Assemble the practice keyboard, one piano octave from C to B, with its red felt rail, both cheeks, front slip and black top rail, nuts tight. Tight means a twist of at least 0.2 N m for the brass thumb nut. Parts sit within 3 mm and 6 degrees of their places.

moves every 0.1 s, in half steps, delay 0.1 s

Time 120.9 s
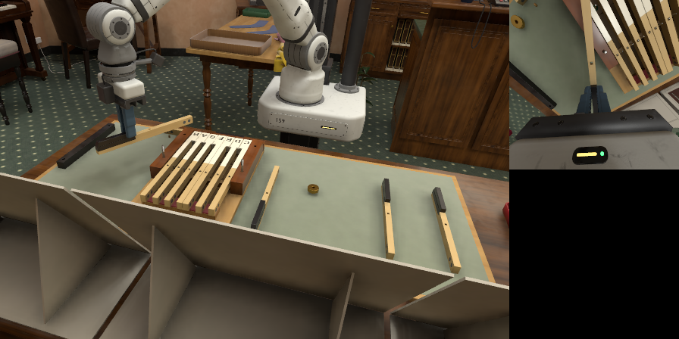C534 R437605429500600499567499425010e498509490

R552498503500570500500
R552500503500568498500
R554500503500568498500
R554498503498570498500
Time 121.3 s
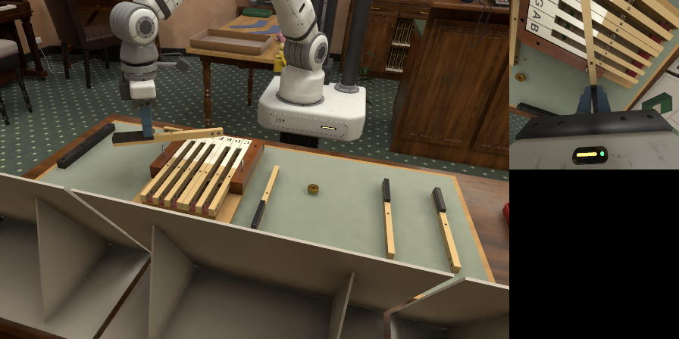C534 R446605429499600499530499404010e504504492

R552498503498570500500
R552498503500570498500
R552500501500570498500
R552500503498570498500
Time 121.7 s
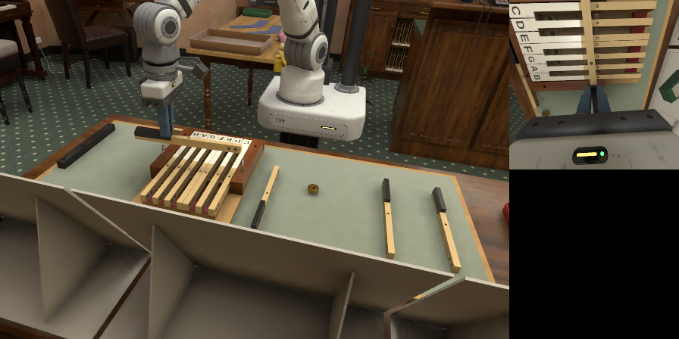C534 R458604429499600498476498403010e510500494

R552498503498568498500
R552498503498568498500
R552500501500570498500
R552500503500570498500
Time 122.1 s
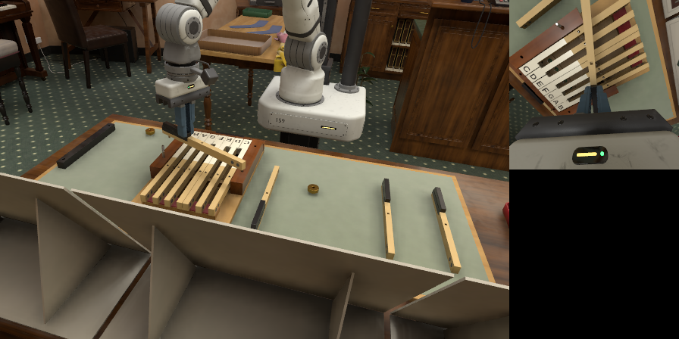C534 R467604430499600497438497422010e516497496

R552498503498568498500
R552498503498568498500
R554502503498570498500
R552508503498570498500
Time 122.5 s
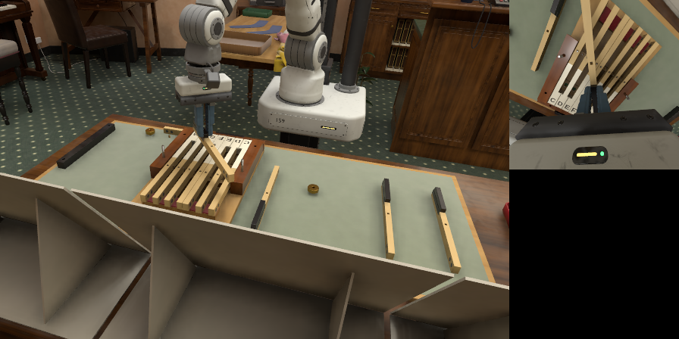C534 R479604430499600497406498465010e521494498

R552516503498568498500
R544534502498560498500
R536550501498548498500
R520556501500528498500
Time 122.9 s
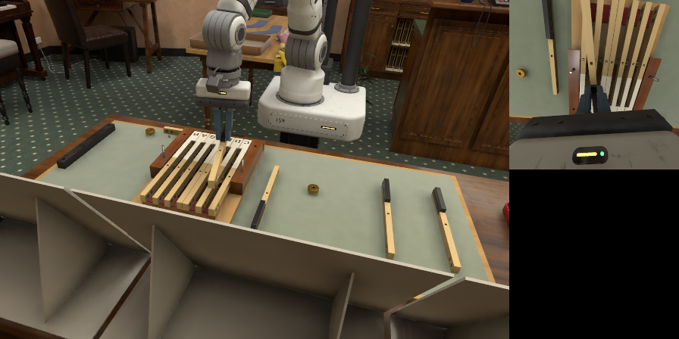C534 R489607431499600496400499506010e525493499

R510546501500512500500
R502528502
hold
hold
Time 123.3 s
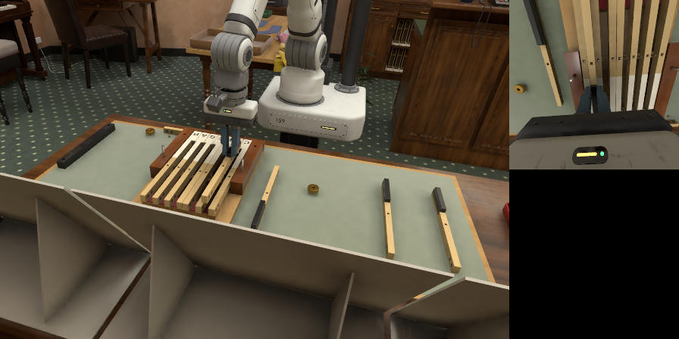C534 R492617431499600497403499524010e524495494

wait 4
R500500498500502500500
R502504498
R502506498
R502506500
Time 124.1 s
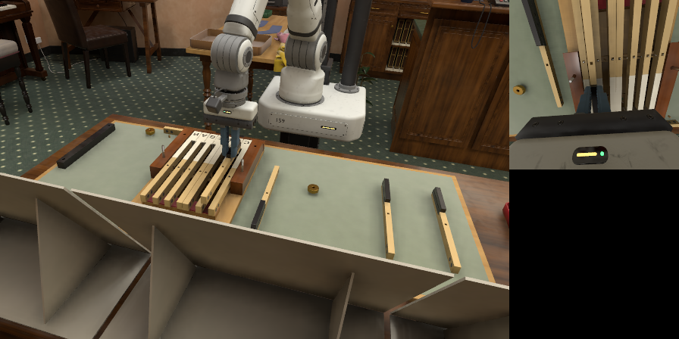C534 R492618431499600497403499525010e524496494

R500504500
R500506500
R500508500
R500510500
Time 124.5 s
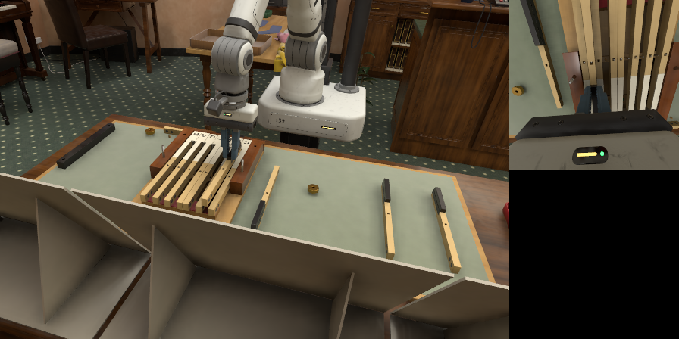C534 R493619431499600497403499525010e524496493

R500508500
R500508500
R500508500502500500500
R500508500504500499500
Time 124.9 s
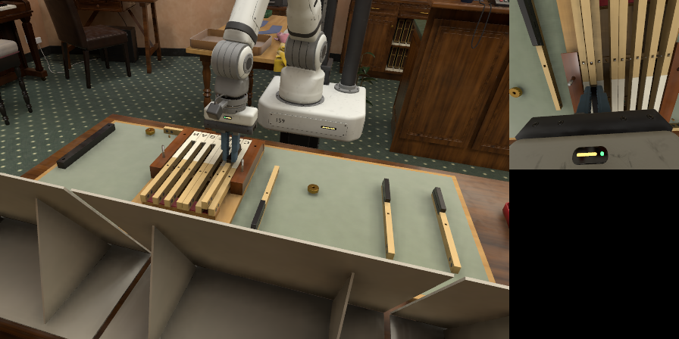C534 R493621431499600497403499525010e523497492

R500508500504500499500
R500508500
R500506500502500500500
hold
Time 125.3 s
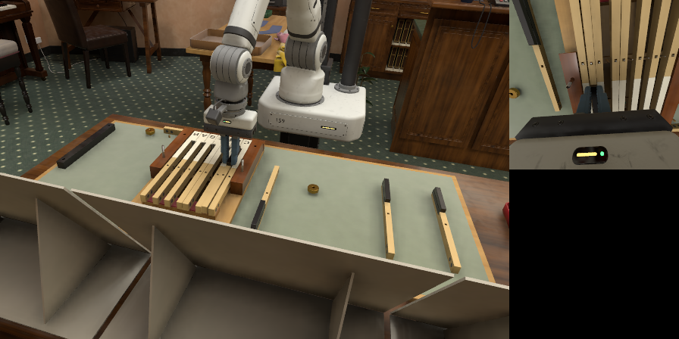C534 R493623431499600499403500525010e522498490

hold
R500502500500500500514
R500502500500500500505
hold
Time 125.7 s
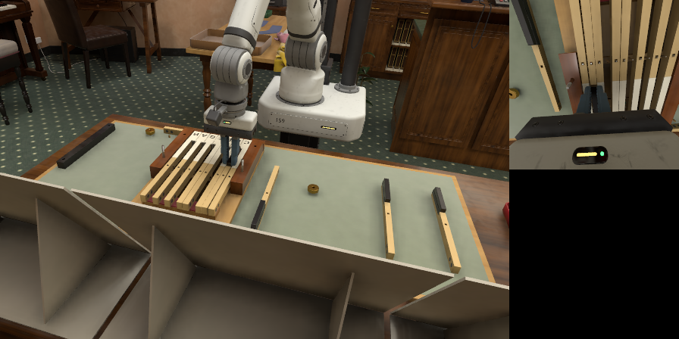C534 R493623430499600500403499525010e522498490

hold
hold
hold
hold
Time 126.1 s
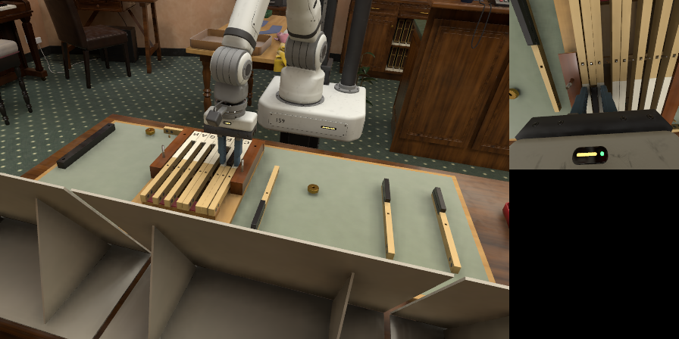C534 R493623430499600500403499525024e522498490

hold
hold
hold
R500476498500494500500
R503456496500486500509
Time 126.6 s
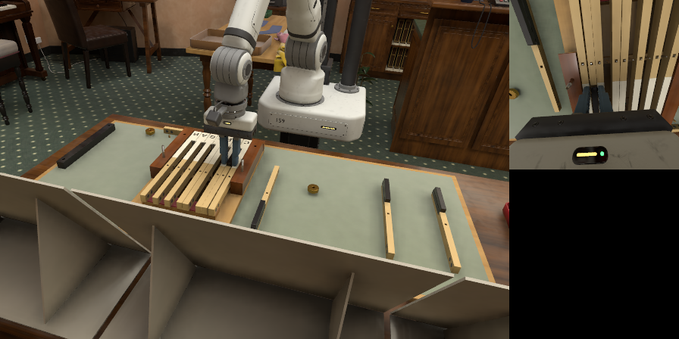C534 R493623430499600500403499524015e522498490

R508448489500466500500
R513458481500448500500
R513472476500436500500
R515482478500432500500
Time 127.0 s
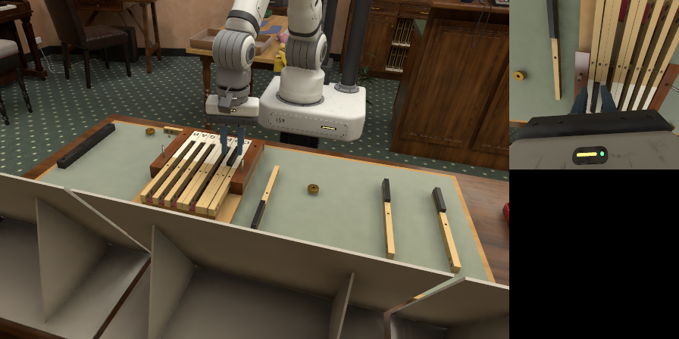C534 R494614428499600499400499498024e525496493

R513490479500432498500
R513494478500432498500
R513498476500432500500
R515498478500432500500
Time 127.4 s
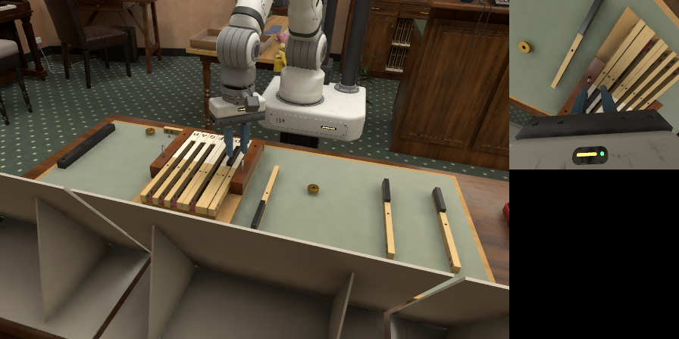C534 R497612423500600499412500452024e526496492

R515500480500432500500
R515500478500432500500
R515500478500432500500
R513500478500432500500
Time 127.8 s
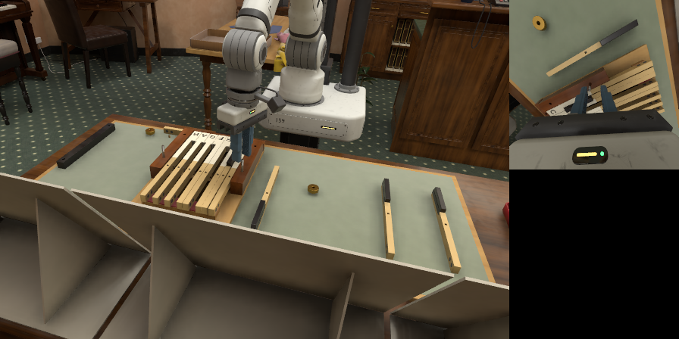C534 R500612419499600500444499417024e527497489

R513500478500432500500
R513500478500432500500
R515500478500432500500
R513498478500434498500
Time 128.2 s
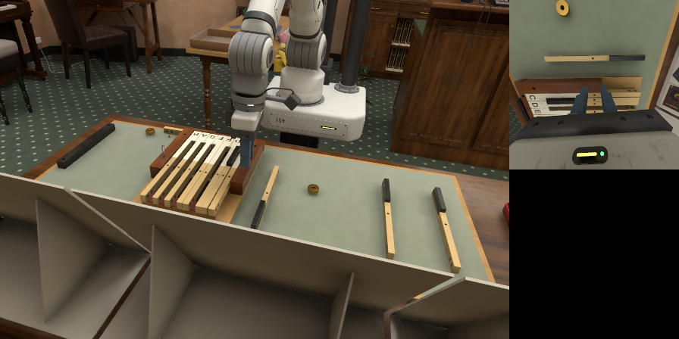C534 R502612415499600500482500402024e528499486

R515500478500434498500
R515500478500432500500
R515500478500432500500
R513500478500432500500
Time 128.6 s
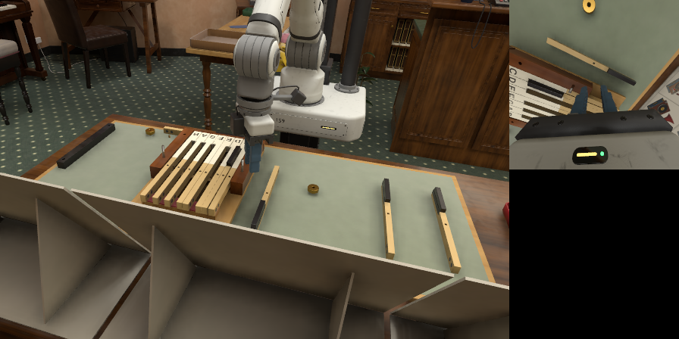C534 R506612410500600500535500406024e529501484

R513502478500432500500
R515504478500432500500
R515508478498432498500
R513514478498434498500
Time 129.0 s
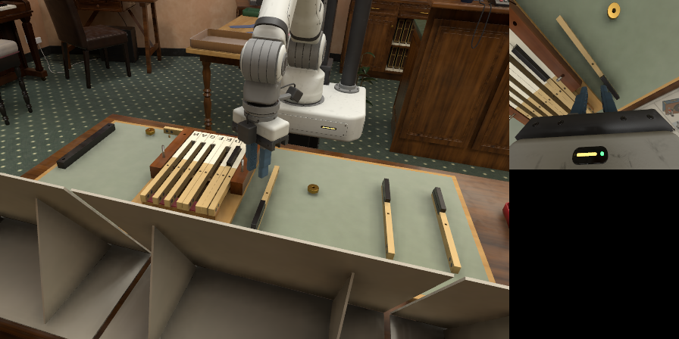C534 R509613405500600500574500433024e530502481

R511526479500436500500
R513534479500440500500
R510542487500458500500
R505540495500478500500
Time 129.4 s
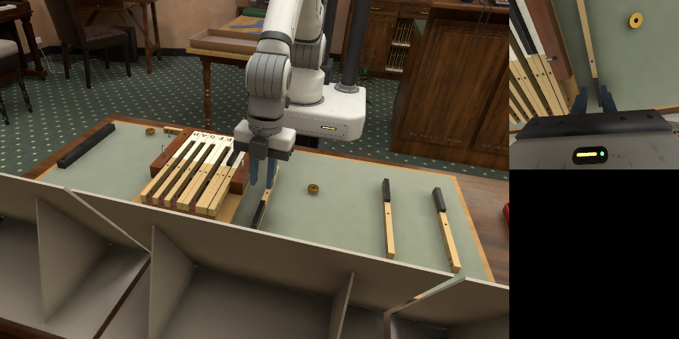C534 R511617401500600500594500466024e530506476

R500526500
R500510500
hold
hold
R500500500
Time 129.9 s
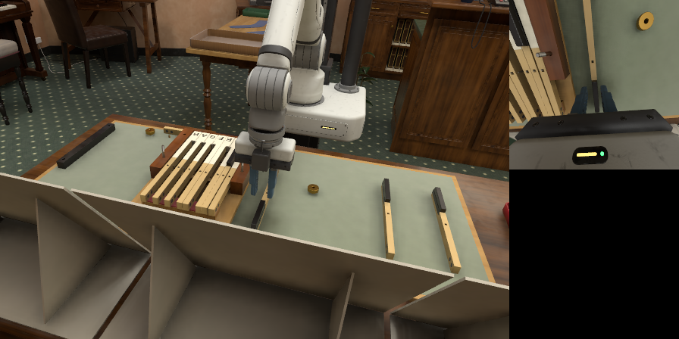C534 R511623400500600500597500475024e530509473

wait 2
R500516498
R501530494
R501536494
R500528498
